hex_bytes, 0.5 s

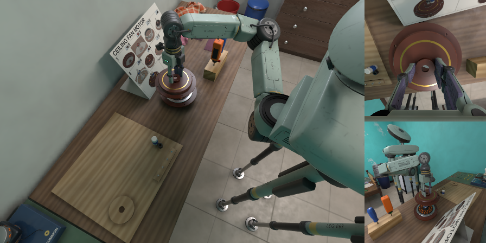R -38 638 577, 0 100 -1, 60 0 80, 45. Base. Camera 1602, -1 88 47, 100 1 0

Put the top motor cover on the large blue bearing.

84190EA82800800800C0A800800800
